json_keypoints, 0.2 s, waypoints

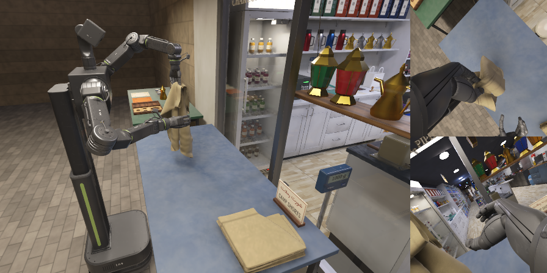R 493 -212 401, 60 77 -21, 80 -57 20, 49, tips 13 9 105, 18 71 105, 3 71 105, -10 71 102, -23 73 92. L 525 -34 547, 3 -67 -75, 4 -74 67, 0, tips 13 -41 102, 18 -51 107, 4 -49 105, -10 -43 103, -23 -44 92. Base. Camera 217 -1336 835, 31 85 -43, 94 -34 0
{"right": {"points": [421.1, -304.9, 426.0, 465.5, -192.5, 394.2, 521.0, -232.0, 408.1], "thumb": [12.7, 8.6, 104.6], "index": [17.5, 70.6, 105.5], "middle": [3.3, 70.7, 105.3], "ring": [-10.1, 70.8, 102.1], "little": [-23.3, 72.6, 92.0]}, "left": {"points": [521.6, 45.7, 636.4, 525.2, -41.6, 553.5, 524.5, -26.7, 540.2], "thumb": [13.4, -40.7, 101.5], "index": [18.0, -51.4, 106.6], "middle": [4.3, -48.5, 105.2], "ring": [-10.4, -43.4, 102.7], "little": [-23.1, -43.8, 91.7]}, "base": [0.0, 0.0, 0.000]}

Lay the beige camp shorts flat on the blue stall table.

{"right": {"points": [422.1, -305.0, 428.2, 465.5, -192.8, 394.5, 521.3, -231.7, 408.6], "thumb": [12.9, 9.1, 104.6], "index": [17.6, 70.6, 105.5], "middle": [3.3, 70.8, 105.3], "ring": [-10.1, 71.4, 102.1], "little": [-23.4, 73.3, 91.9]}, "left": {"points": [522.6, 46.5, 637.1, 524.3, -40.9, 554.3, 523.8, -26.0, 540.9], "thumb": [18.8, -71.6, 78.3], "index": [16.2, -22.8, 92.3], "middle": [4.1, -37.7, 99.3], "ring": [-10.2, -41.7, 102.0], "little": [-23.3, -44.2, 91.2]}, "base": [0.1, 0.4, 0.000]}
